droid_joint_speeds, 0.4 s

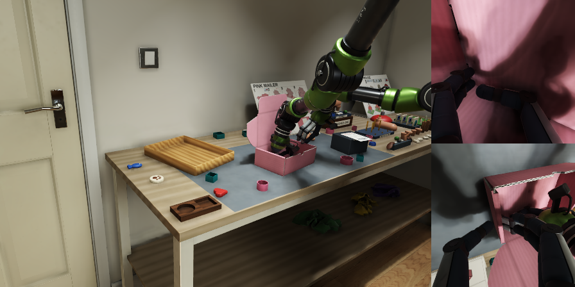R joints -16 3 89 -24 -80 -71, 541 -100 889, 29 35 -89, -14 94 32, 32, tips 0 -25 145, 12 24 146, -12 24 147. L joints -25 29 36 -19 -64 -46, 592 -27 793, 25 -42 -87, -5 89 -45, 13, tips 0 -27 116, 12 -56 147, -12 -56 147. Torso joints 764. Base. Camera -257 910 1277, 78 -54 -32, -56 -83 3

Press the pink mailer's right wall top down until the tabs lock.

[0.00, 0.11, -0.09, 0.13, -0.11, -0.20, 0.74, 0.000, 0.000, 0.000, 0.000, 0.000, 0.000, 0.000, 0.000, 0.000, 0.00, 0.00, 0.01, 0.00, 0.00, 0.00, 0.85, 0.000, 0.000, 0.000, 0.000, 0.000, 0.000, 0.000, 0.000, 0.000, 0.000, 0.000, 0.000, 0.000]
